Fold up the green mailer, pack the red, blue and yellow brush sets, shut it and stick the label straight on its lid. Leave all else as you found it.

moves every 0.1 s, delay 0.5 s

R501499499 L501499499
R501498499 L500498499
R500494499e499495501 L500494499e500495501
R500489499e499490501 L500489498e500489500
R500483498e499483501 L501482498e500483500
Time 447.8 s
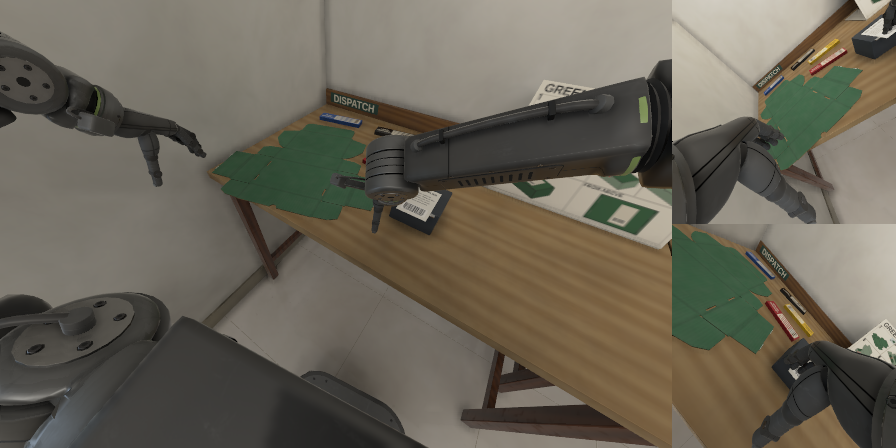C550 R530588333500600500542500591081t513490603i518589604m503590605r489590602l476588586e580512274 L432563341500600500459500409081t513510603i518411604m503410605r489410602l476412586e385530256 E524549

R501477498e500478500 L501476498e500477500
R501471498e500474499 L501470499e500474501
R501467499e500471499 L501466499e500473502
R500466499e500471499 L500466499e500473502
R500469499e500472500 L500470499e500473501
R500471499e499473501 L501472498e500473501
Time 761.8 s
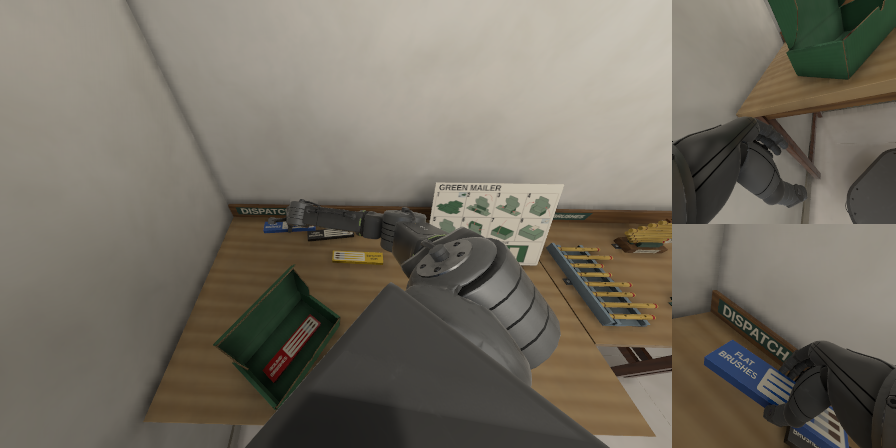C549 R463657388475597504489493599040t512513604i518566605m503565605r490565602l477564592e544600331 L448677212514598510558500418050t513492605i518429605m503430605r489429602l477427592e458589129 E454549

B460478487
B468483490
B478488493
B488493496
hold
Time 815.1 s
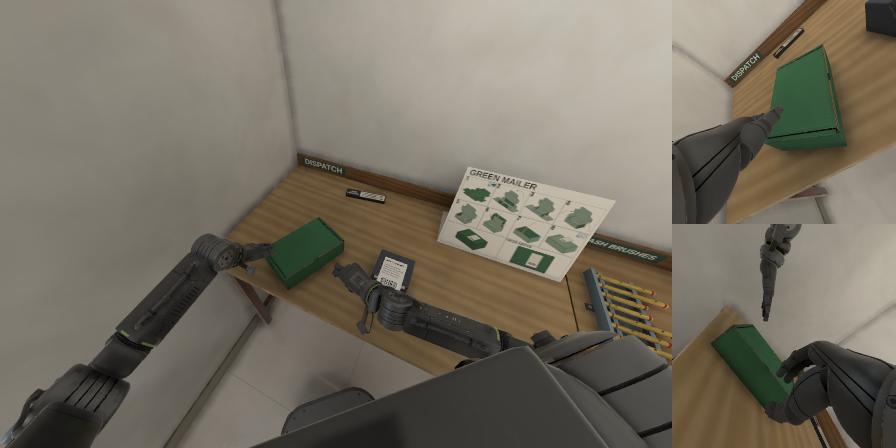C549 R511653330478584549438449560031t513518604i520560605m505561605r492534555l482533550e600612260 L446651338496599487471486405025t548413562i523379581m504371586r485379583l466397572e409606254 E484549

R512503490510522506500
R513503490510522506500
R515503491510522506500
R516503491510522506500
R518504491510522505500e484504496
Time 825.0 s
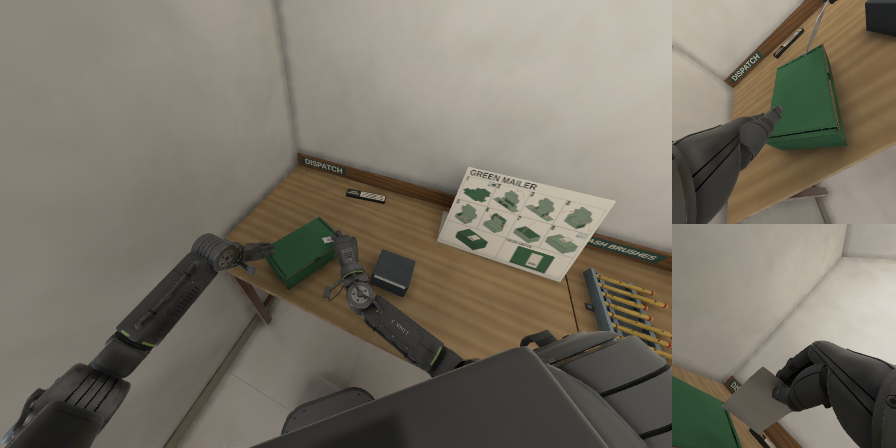C549 R505637355479553582486415551000t513535604i519543605m505543605r491535547l482535543e573626257 L446651338496599487471486405025t547413562i523379581m504371586r485378581l466397572e409606254 E484549

R468503515500485500500
R474506513500487500500
R482511509500491500500
R491514505500494500500
R498516500
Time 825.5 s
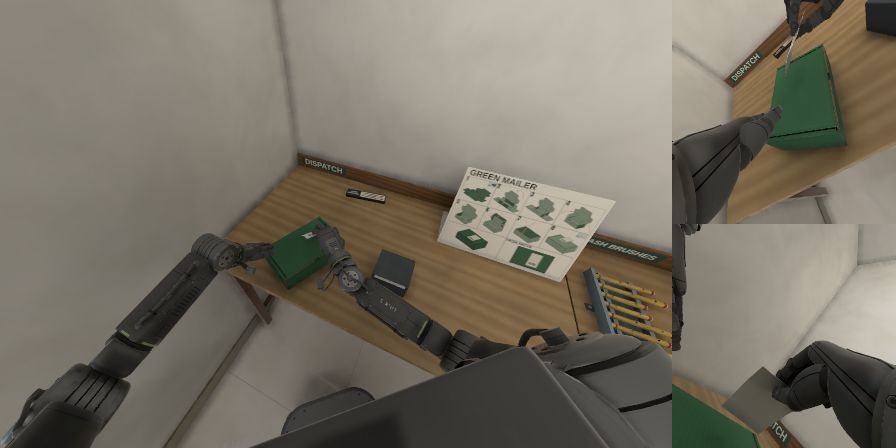C549 R490638362460553575475415546000t513535604i519543605m505543605r491535547l482535543e570624270 L446651338496599487471486405025t547413562i523379581m504371586r485378581l466397572e409606254 E484549

R502517496
R505517493
R507516490
R508516489
R508516490
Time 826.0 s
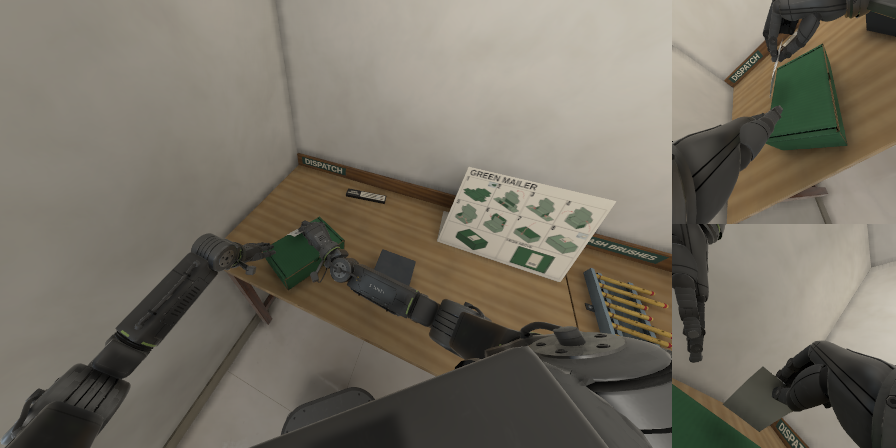C549 R479641367448553567468415542000t513535604i519543605m505543605r491535547l482535543e567619284 L446651338496599487471486405025t547413562i523379581m504371586r485378581l466397572e409606254 E484549

R508517490
R507517491
R507518492
R505517493
R504513495
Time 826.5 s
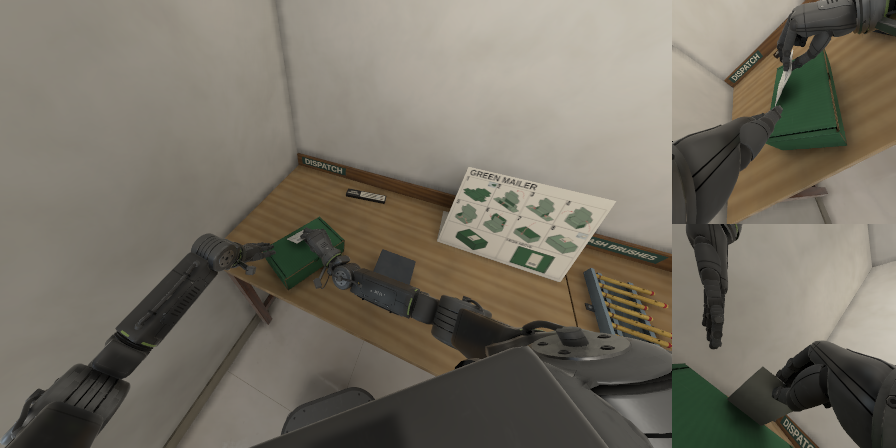C549 R481648365447553567467415541000t513535604i519543605m505543605r491535547l482535543e568618285 L446651338496599487471486405025t547413562i523379581m504371586r485378581l466397572e409606254 E484549

hold
hold
hold
hold
hold
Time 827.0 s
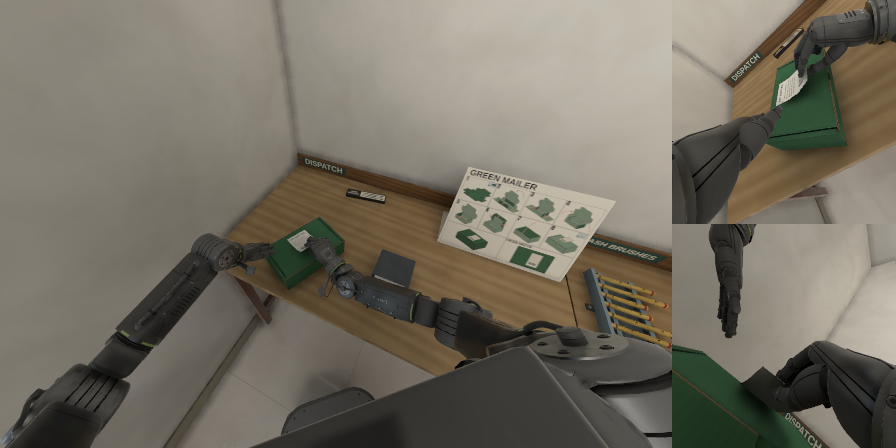C549 R483655362447553567467415541000t513535604i519543605m505543605r491535547l482535543e569618285 L446651338496599487471486405025t547413562i523379581m504371586r485378581l466397572e409606254 E484549

hold
R500499498
hold
hold
hold
R500496499500499500500
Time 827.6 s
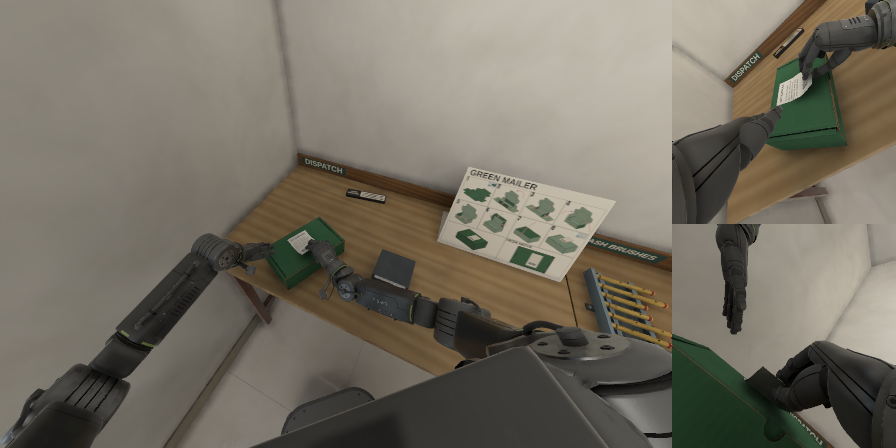C549 R484657361447553567467415541000t513535604i519543605m505543605r491535547l482535543e568618285 L446651338496599487471486405025t547413562i523379581m504371586r485378581l466397572e409606254 E484549

R500494500499498501500
R500496501
R500500501499498501500
R500502500
hold
hold
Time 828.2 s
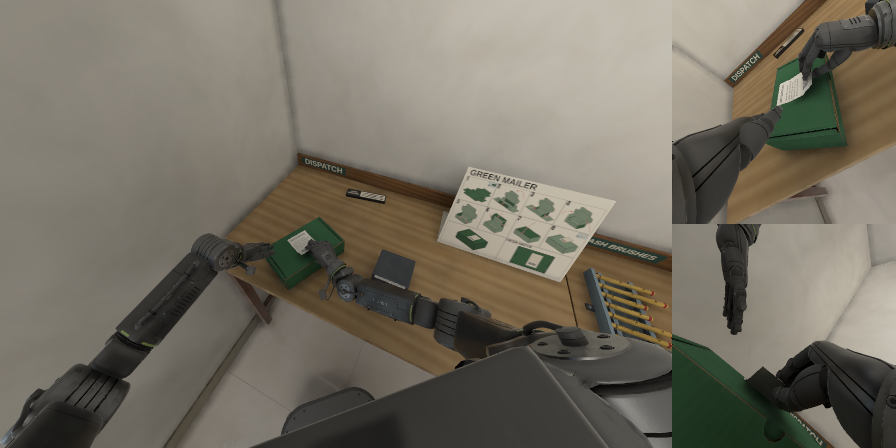C549 R484657361447553566467415541000t513535604i519543605m505543605r491535547l482535543e569618285 L446651338496599487471486405025t547413562i523379581m504371586r485378581l466397572e409606254 E484549

hold
R500497500500499500500
R500495501500498501500
R500497501500497501500
R500501502499497501500
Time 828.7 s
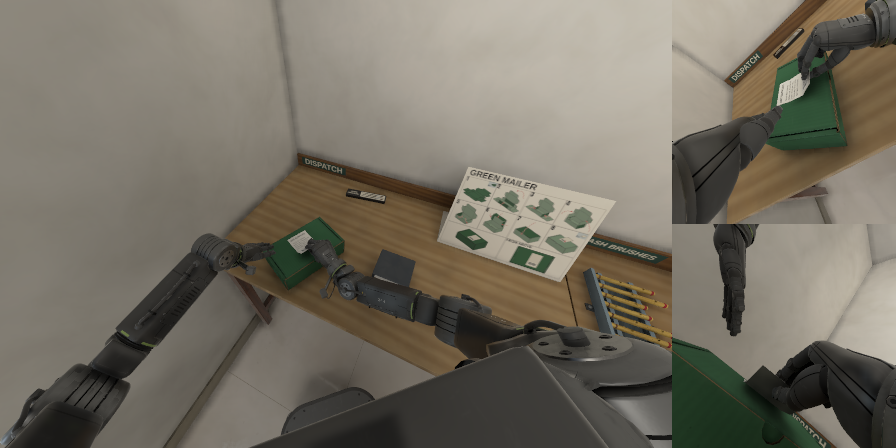C549 R483657361445553565467415542000t513535604i519543605m505543605r491535547l482535543e569617286 L446651338496599487471486405025t547413562i523379581m504371586r485378581l466397572e409606254 E484549

hold
R500502501
R500501499500499500500
hold
hold
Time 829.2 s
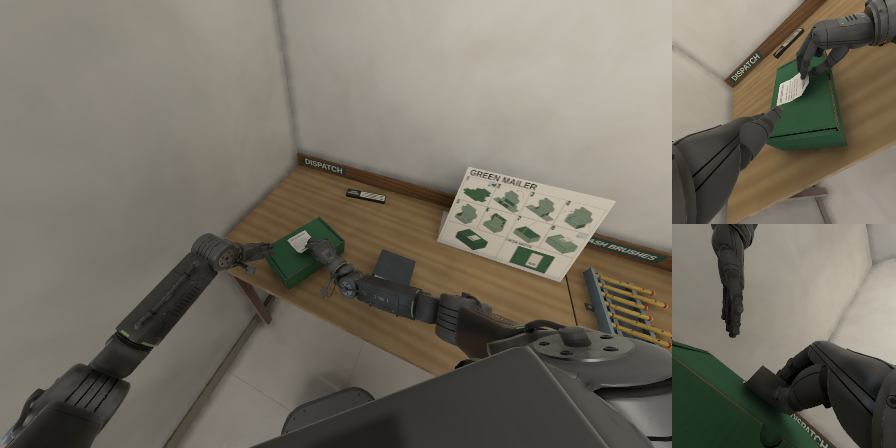C549 R483656362444553564467415541000t513535604i519543605m505543605r491535547l482535543e569617287 L446651338496599487471486405025t547413562i523379581m504371586r485378581l466397572e409606254 E484549

hold
L514503510
L528507522
L540509532
L545510535500499500500
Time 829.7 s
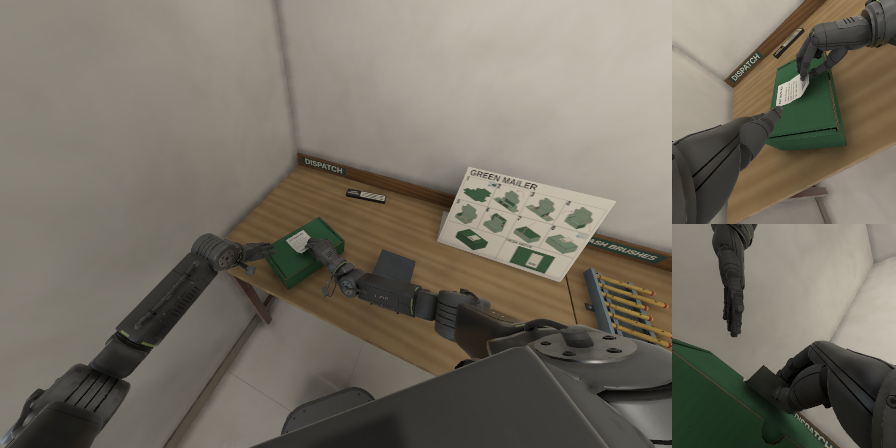C549 R483657362442553562466415541000t513535604i519543605m505543605r491535547l482535543e569616288 L446651338496599487471486405025t547413562i523379581m504371586r485378581l466397572e409606254 E484549

L544511534
L540513530
L529516522
L518519513
L509519505
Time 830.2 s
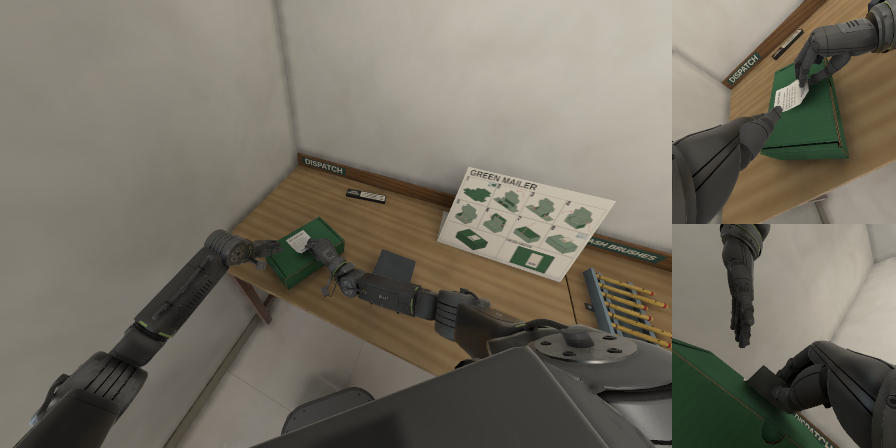C549 R483657362442553562466415541000t513535604i519543605m505543605r491535547l482535543e569616289 L452653344496599486471486405025t547413562i523379581m504371586r485378581l466397572e415607260 E484549

L503517500
L500515497
L499513497
L499510497
hold
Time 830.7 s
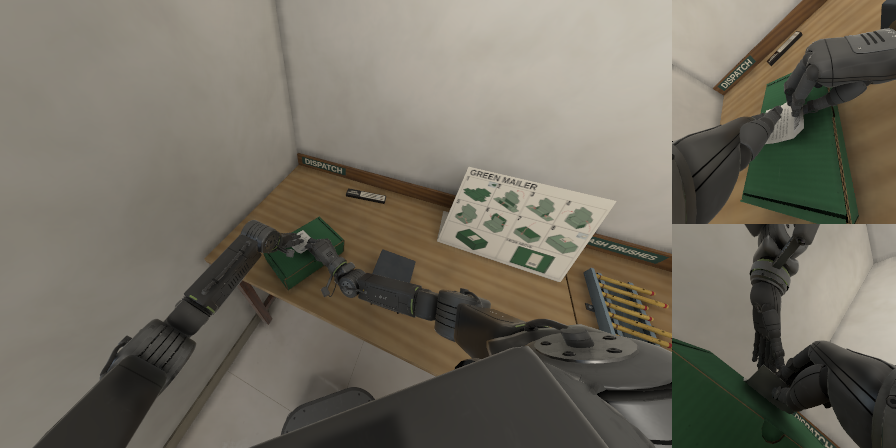C549 R483657362442553562466415541000t513535604i519543605m505543605r491535547l482535543e569616288 L466659354496599486472485405025t547413562i523379581m504371586r485378581l466397572e430606271 E484549

Lr500501500
Li500502502m500504505
hold
L500504498i500501501m499505506r499501501
Rt501510496r500501500 Li500500499m499506507r499500499
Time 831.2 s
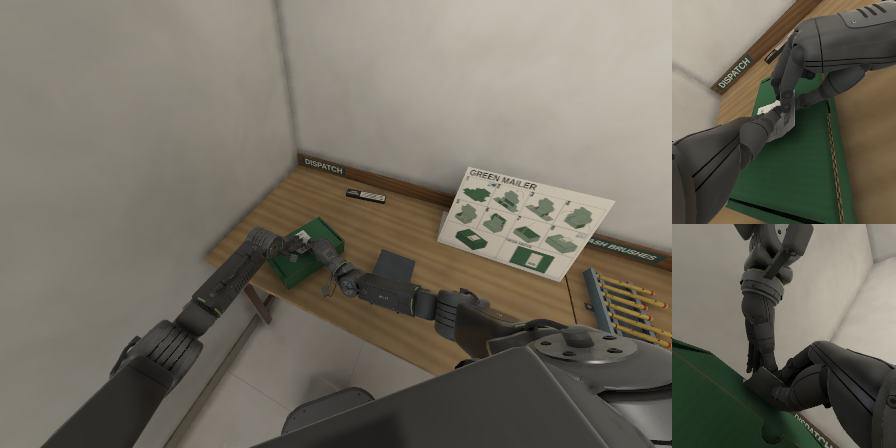C549 R483657362442553562466415541000t513535604i519543605m505543605r491535547l482535543e569616289 L467665355496599488472488405027t547413562i523379581m504368582r485377581l466397572e432608271 E484549

hold
Rt501507497i499495498m499495497 Lm500506507
Rt500503499i500498499m500498499 Lm500507508r500500498
Rt500499500i500501500m500501500r500499500 Lr500500498
Rt500499500i500502500m500502500 Lt499500500m500508509r500500498
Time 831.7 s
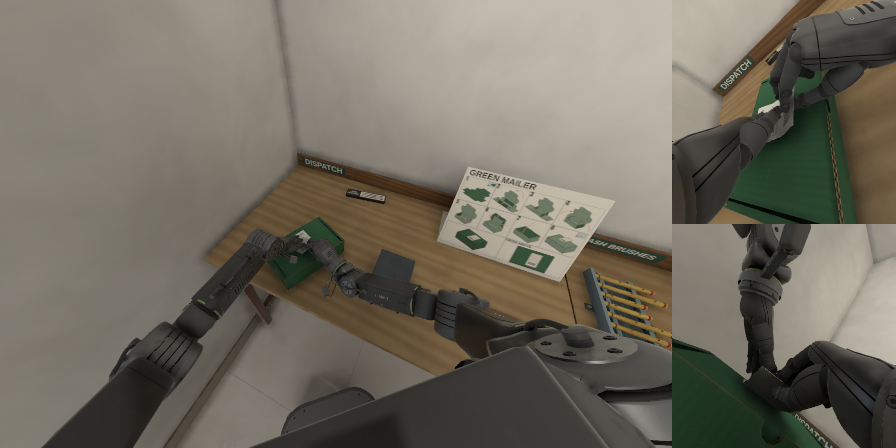C549 R483657363442553562466415541000t513535604i519543605m505543605r491535547l482535543e568616289 L467665355497599490472489405026t547413562i523380581m504368582r485378582l466397572e432608270 E484549

Rt500498500i500502500m500502500 Lr499499497
Rt500498500i500503500m500503500 Lt501500500m500509510r499499496
Rt500493500i500507500m500507500r500500501l500500501 Lt501500500i500500501r499498495
Rt500491500i500508500m500508500r500498502l501498502 Lm500510510r500498495
Rt500490500i500509500r500499505l500499504 Lt499500500m500510511r501500500
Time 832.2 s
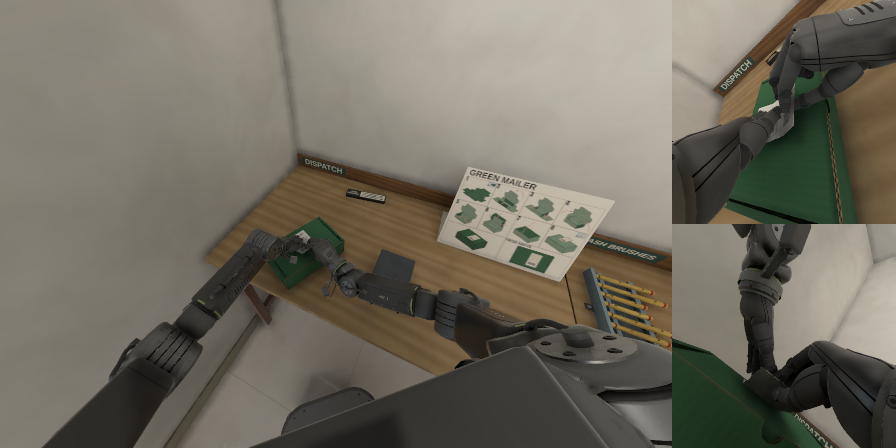C549 R483657362442553562466415541000t513533604i520544605m505544605r492535547l482535543e568616289 L467665355497599490472489405026t547413562i523380581m504369582r485378582l466397572e432608270 E484549

Rt500492500i500508501l500499503 Lm500511511r501503504
Ri501507501r500500503 Lt502500500r501503505
Ri501506501r500500502l500500501 Lm499511511
Rt500499501i501506502r500500502l500500501
Lt504501500r500499500
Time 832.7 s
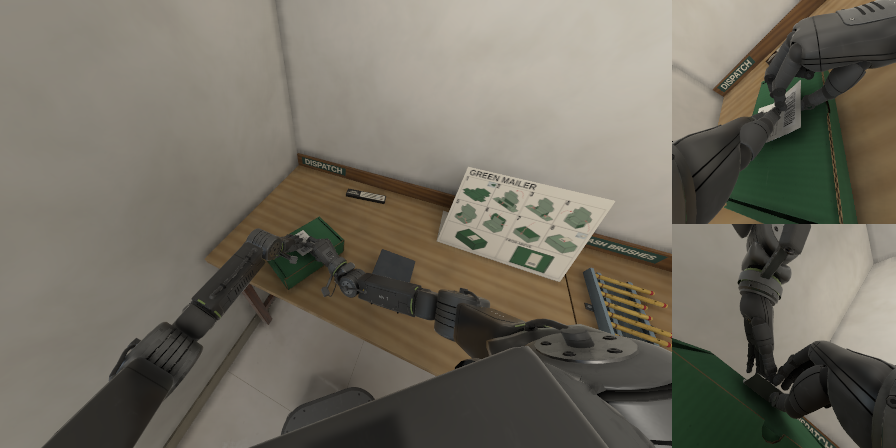C549 R483657362442553562466415541012t513526604i519549604m505552605r492534549l482534544e569616289 L467665355497599490472489405025t545412562i523379581m504369583r484376577l466397572e432608270 E484549

Rt499501501i501505502r500500502l501500501 Lt505502500m499511511
Rt499502500l501500501 Lt505502501m499511512
Rt499502500l500500501
R500499500t499503499l500500501 Lt506503501
R502499496l500500501 Lt505502501m498513513
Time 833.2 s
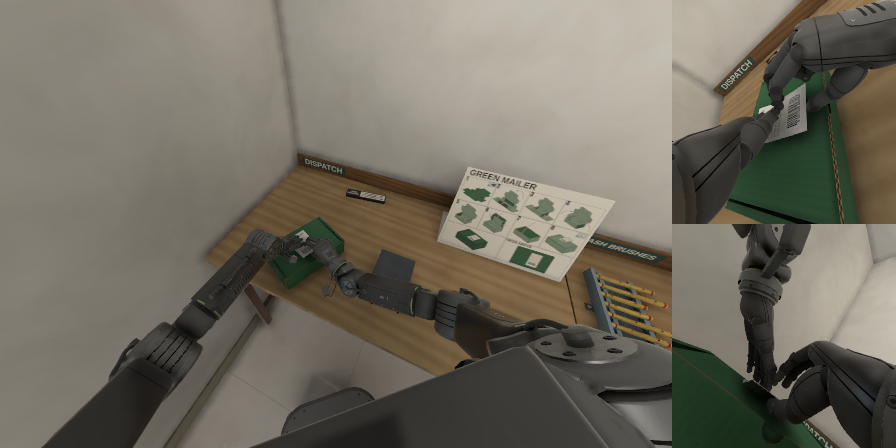C549 R483657362442553562466415541022t513520605i520554605m505554605r492534554l481533547e569616289 L467665355497599490472489405024t543411562i522380582m504370583r485378582l466397572e431608270 E484549

R506499493
R509500489t500501500l500500501 Lt506502500
R511499486t500501500i501504501
R512499485t500501500i501500500 Lm497513513
R511499486t500501500i500497499 Lt498499500
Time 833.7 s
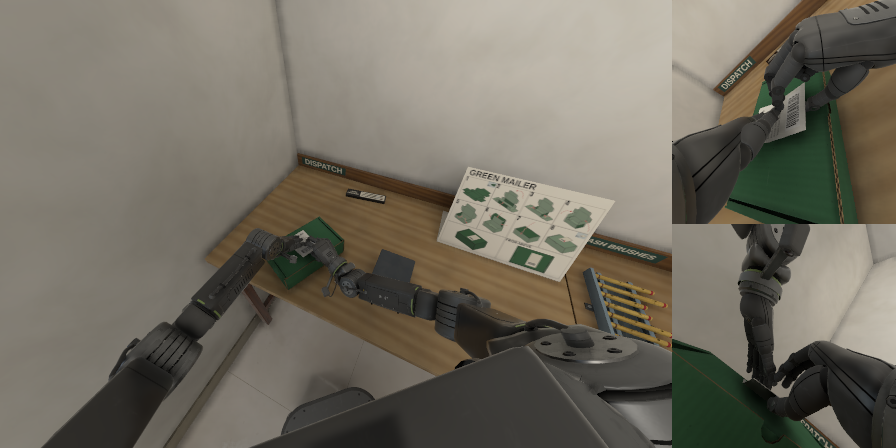C549 R483657362442553562466415541019t513522605i520554605m505554605r492533555l482533549e569616289 L467665356497599490472489405025t544412563i522380582m504369584r485378582l466397572e432608270 E484549

R514497482i499496499
R520494479 Lt497499500
R532488479
R542483482i500499500e545488483
R552478487 Lm499513512
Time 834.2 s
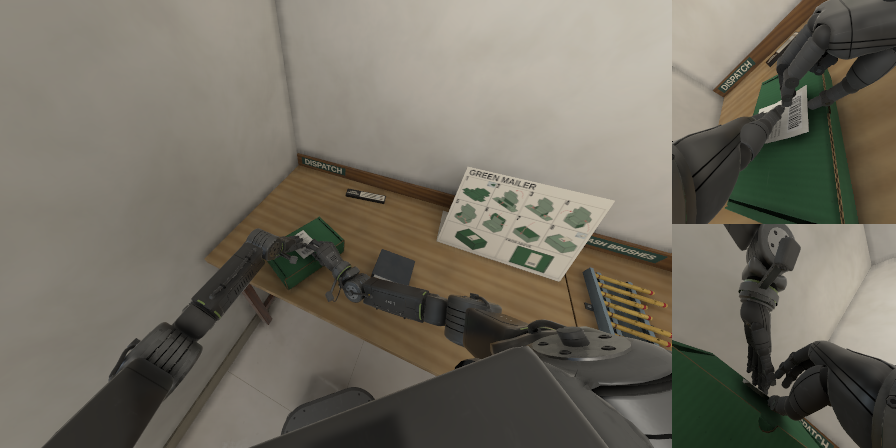C549 R486657358442553562466415541019t512524604i521557606m505554605r492533555l482533550e573616287 L467665356497599490472490405027t550414563i522380582m503370584r485378582l466397572e431608270 E484549

R557476491
R560474494
R558475495 Lm499515513
R542481497
R523489498
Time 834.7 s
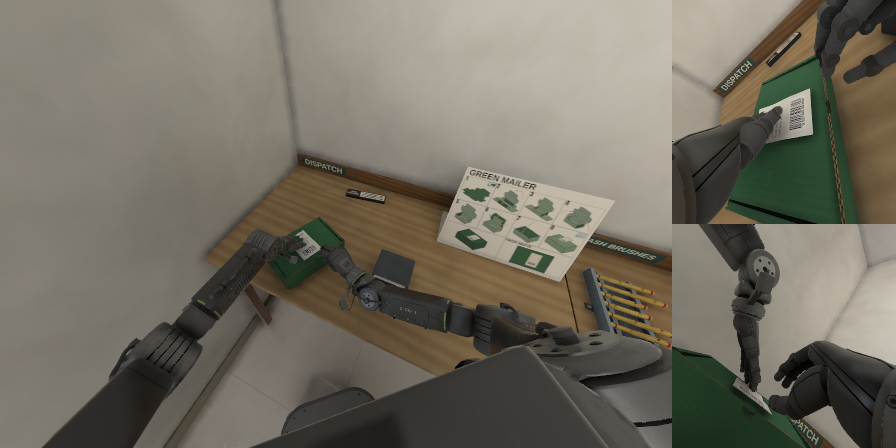C549 R498653351442553562466415541017t512525604i520554605m505554605r492533555l482533550e585615281 L467665356497599490472490405025t546413563i522380582m503370585r485378582l466397572e431608270 E484549

R508495499 Lm500515514
hold
Lm500516514
Lm500515514
hold
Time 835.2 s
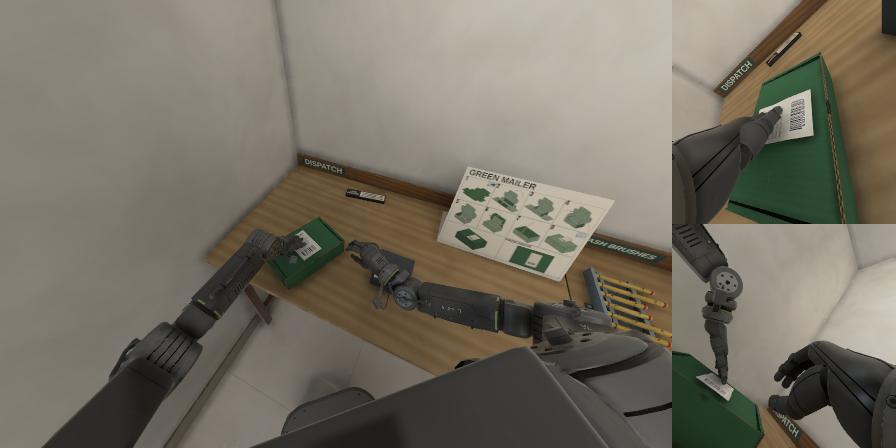C549 R519643348442553562466415541017t512525604i520554605m505554605r492533555l482533550e605601277 L467664356497599490472490405025t546413563i522380582m503371585r485378582l466397572e431608270 E484549

hold
R499500500
hold
hold
R499500500t500494500i500506500m500506500 L499496498
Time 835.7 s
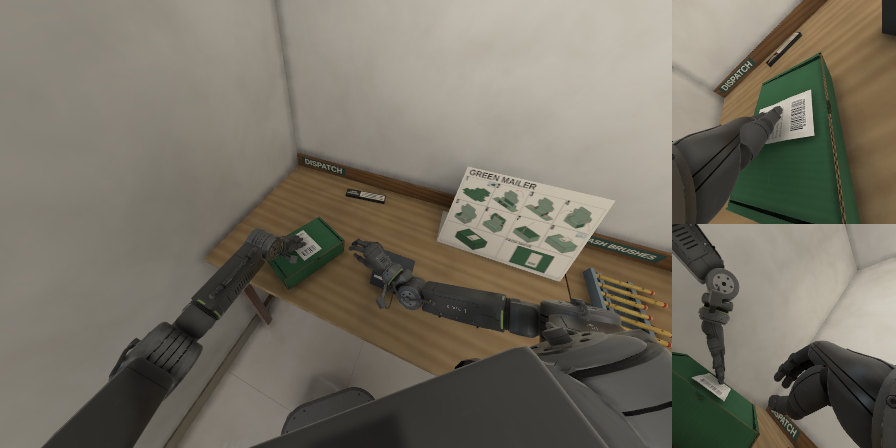C549 R520643348442553562466415541017t512525604i520554605m505554605r492533555l482533550e606601277 L467664356497599490472490405025t546413563i522380582m504371585r485378582l466397572e431608270 E484549

Rt500489500i500512500m500512500 L500487499496499501500
Rt500484500i500516500m500516500 L503485501498496501500
Rt500483500i500517500m500517500 L505488500501492500500m500513511
R499499498 L509495500505487500500m499507505
L512501500508483500500m500502501
L514505501510481500500m500489491
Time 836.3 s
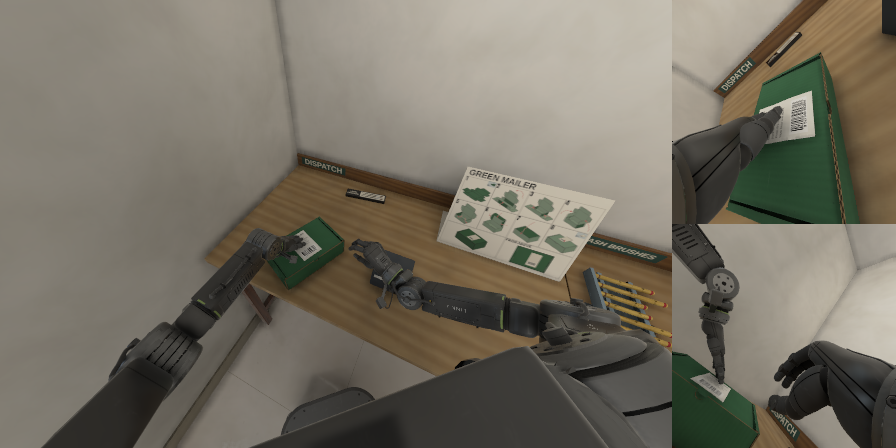C549 R520643348442553562466415541018t512524604i520554605m505555605r492533555l482533550e606601277 L467664356497599490472490405025t546413563i522380582m504371586r485378582l466397572e431608270 E484549

L514507501511480500500m500487489
L514509501511480500500m500488489
L514509500511480500500
L514509500511480500500
L514510500511481500500m500499498
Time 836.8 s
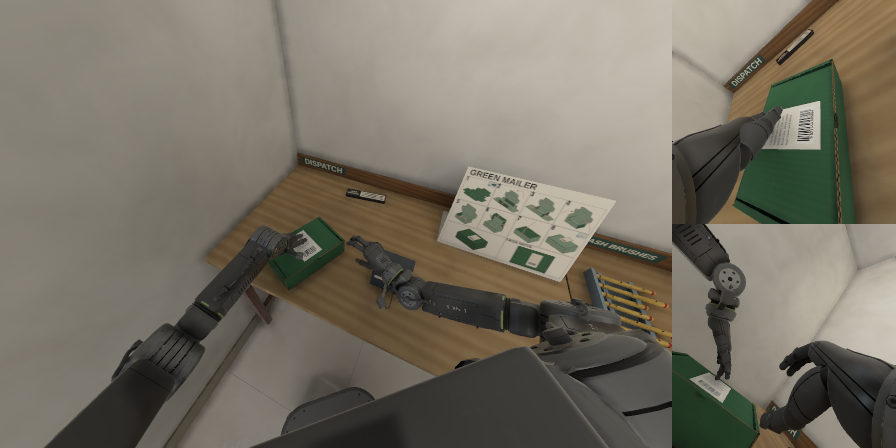C549 R520643347442553562466415541058t512504605i520575605m505575605r492533555l482533550e606601276 L470661356497600493483493402017t546413563i522380582m503386599r485378582l466397572e433609269 E484549

L510512500508486500500
L506515500
L502518499
L500516499
L499501499m500501501
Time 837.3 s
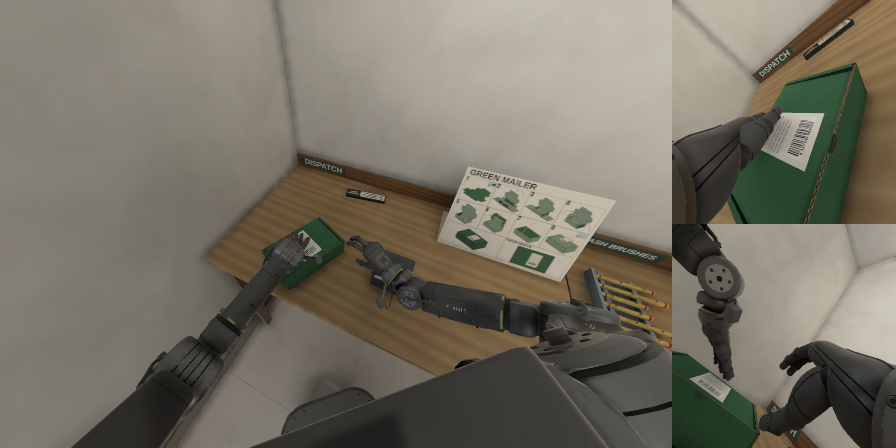C549 R520643348442553562466415541060t512503604i520575605m505575605r492533555l482533550e606601276 L476665357498600508514508401025t546413563i522380582m503372586r485378582l466397572e444615264 E484549

L500487497i500499499m501501502r500503503e494499501
L504484492r500503503
L510487486i500501500m500501502r500500499
L515493480i500500499m500501501r500498498
L517498478i500501500
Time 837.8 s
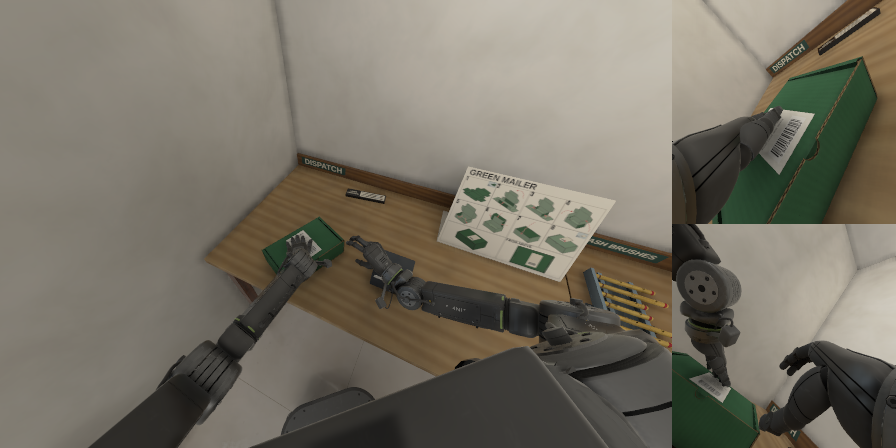C549 R520643348442553562466415541060t512503604i520575605m505575605r492533555l482533550e606601276 L478670358497599514523514404026t547413563i522379581m503370583r485378581l466397572e448616264 E484549

L513505483
L507511490i500500501r500500499
L502516495r500501500
L500515498
L499501498
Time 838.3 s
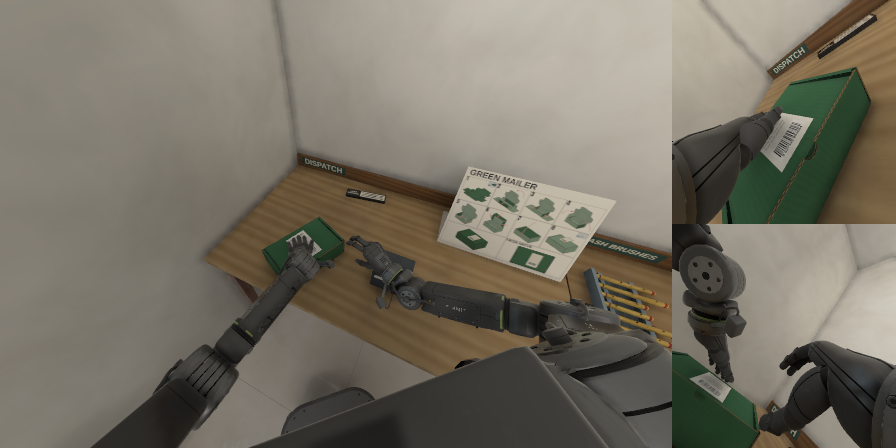C549 R520643347442553562466415541060t512503604i520575605m505575605r492533555l482533550e606601276 L481666354497599513523514404025t546413563i522380581m504371586r485379582l466397572e447617261 E484549

L500487497i500500499
L504484492i500501500m500501502
L510487486m500501501
L515493480
L517498478
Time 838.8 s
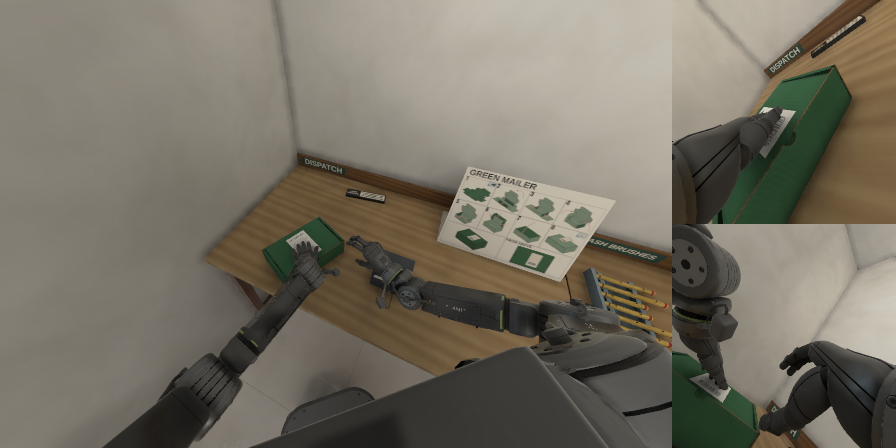C549 R520643348442553562466415541060t512503604i520575605m505575605r492533555l482533550e606601276 L484670351497599514523514404026t547413563i523379581m504370584r485378581l466397572e449619259 E484549

L513504483
L507511490m500499500e502501497
L502516496
L499516498
L499501499m500500499
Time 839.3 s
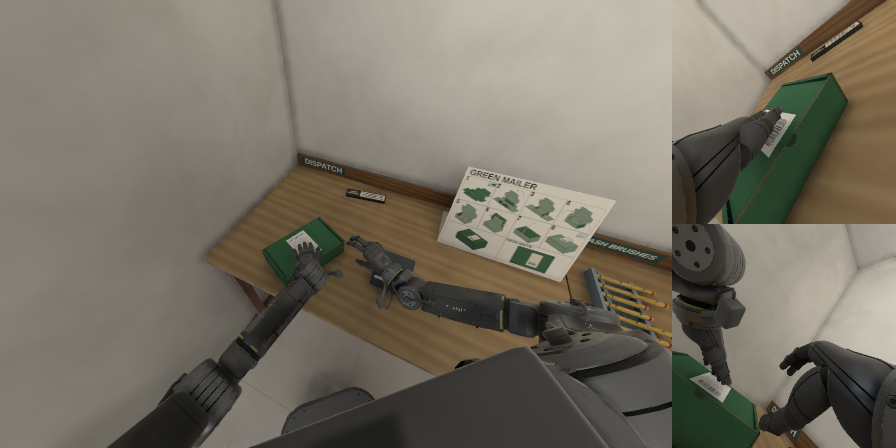C549 R520643348442553562466415541060t512503604i520575605m505575605r492533555l482533550e606601276 L486666347497599513523514404024t547413563i522380581m504372586r485379582l466397572e448620256 E484549

L497484497500501500500m500503503
L488470490500504500500
L476462481500508500500m500501500
L466462472500511500500m500497496
L460465467500513500500e443498474
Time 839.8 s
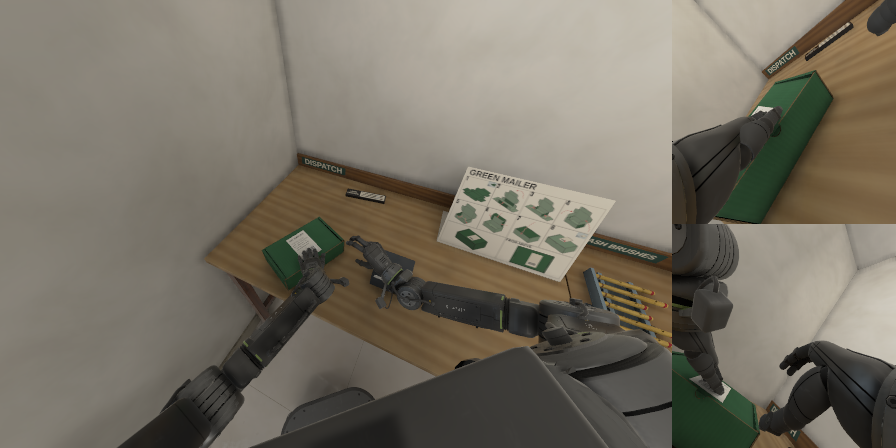C549 R520643348442553562466415541060t512503604i520575605m505575605r492533555l482533550e606601276 L489670343497599514523514404026t547413563i522380581m504369584r485379581l466397572e450621255 E484549

L455471464500513500500
L452477462499513500500
L450482461499513500500m500501500
L449484460499513500500m500497496
L449484460500513500500m500497496
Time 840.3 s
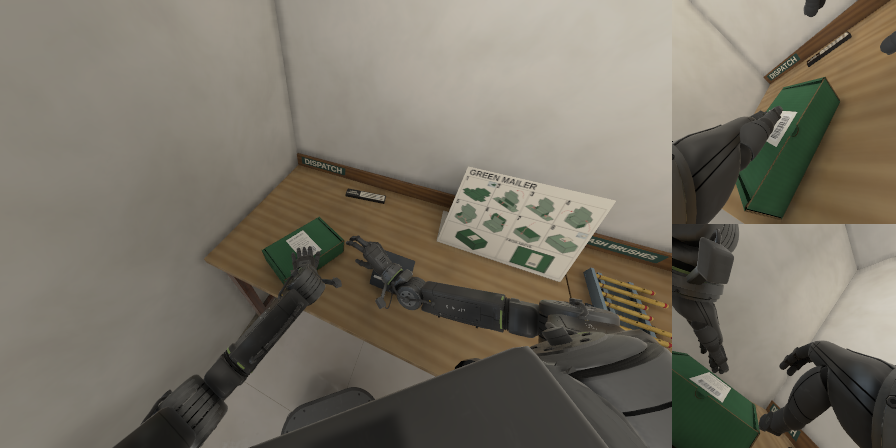C549 R520643348442553562466415541060t512503604i520575605m505575605r492533555l482533550e606601276 L482659338498599514515514402023t547413563i522380581m504374590r485379582l466397572e436622248 E484549

L451485462500512500500e441466463
L464489472
hold
L492497493
L498499497
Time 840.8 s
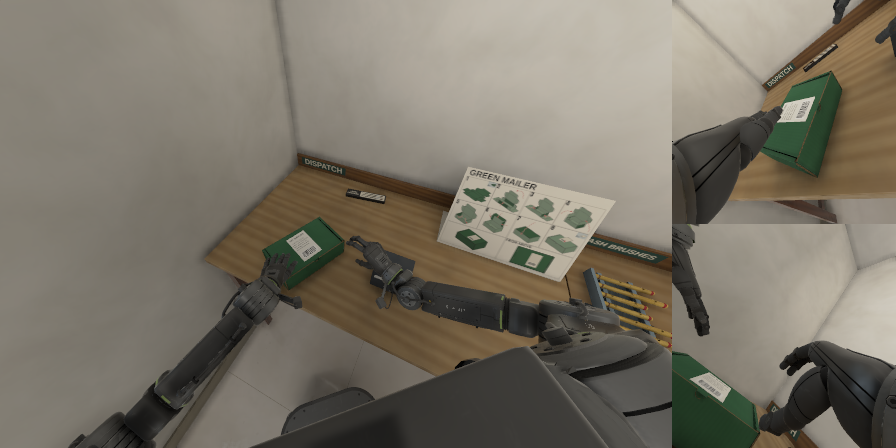C549 R520644348442553562466415541060t512503604i520575605m505575605r492533555l482533550e606601276 L465652325500599514499514401022t547413563i522380581m504376591r485379582l466397572e417619237 E484549

hold
hold
hold
hold
R500499498 L499500499
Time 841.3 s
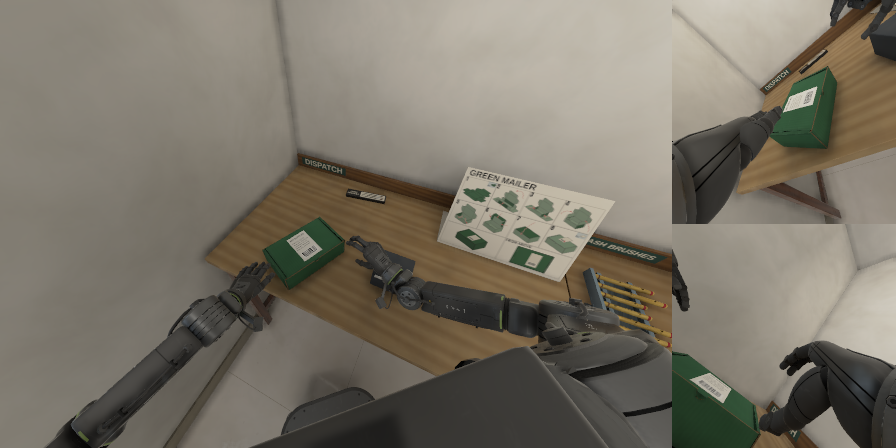C549 R520643348442553562466415541060t512503604i520575605m505575605r492533555l482533550e606601277 L453648316501599514489514402023t547413563i522380581m504374589r485379582l466397572e402610228 E484549

L498500499
hold
hold
hold
R500499499 L500500499
hold
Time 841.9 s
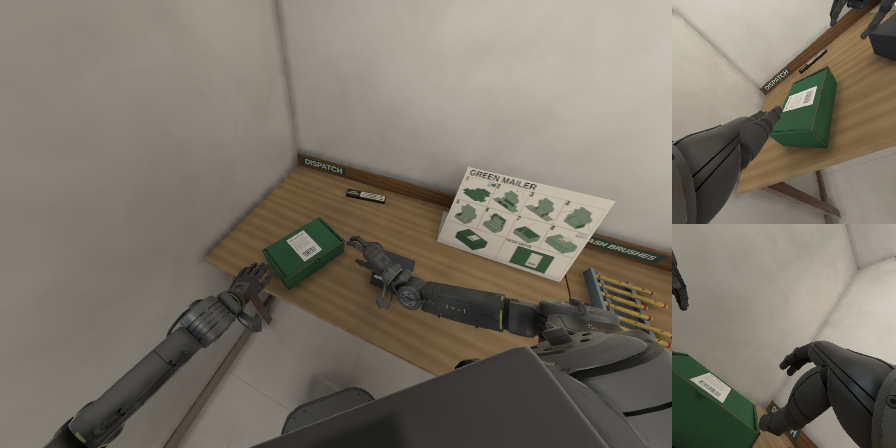C549 R520643348442553562466415541060t512503604i520575605m505575605r492533555l482533550e606601276 L452648315501599514489514402023t547413563i522380581m504374589r485379582l466397572e401610228 E484549

hold
hold
hold
hold
hold
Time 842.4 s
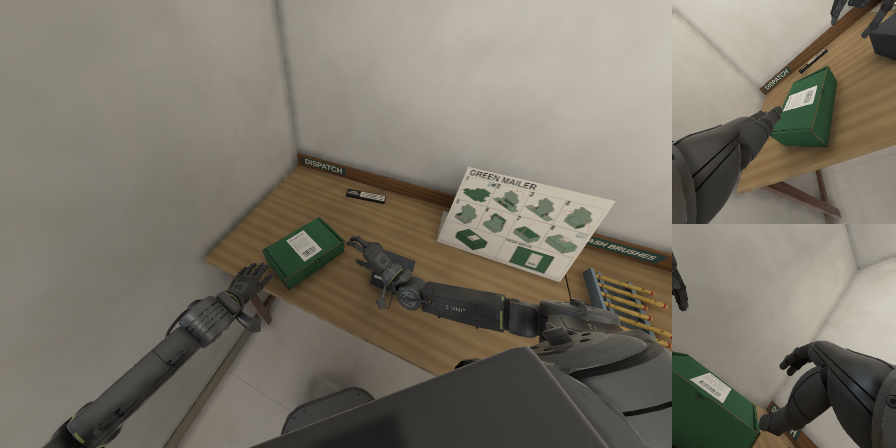C549 R520643348442553562466415541060t512503604i520575605m505575605r492533555l482533550e606601276 L452648315501599514489514402023t547413563i522380581m504374589r485379582l466397572e401609227 E484549

hold
hold
hold
hold
hold
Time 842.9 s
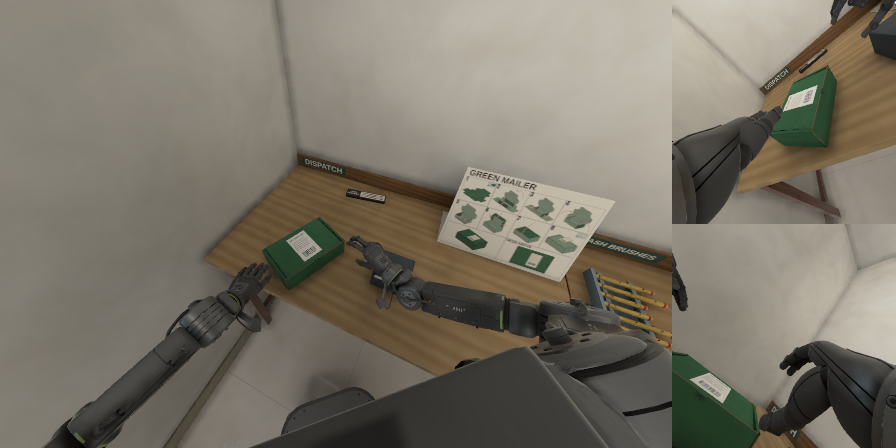C549 R520643348442553562466415541060t512503604i520575605m505575605r492533555l482533550e606601276 L452648315501599514489514402023t547413563i522380581m504374589r485379582l466397572e401609227 E484549

done
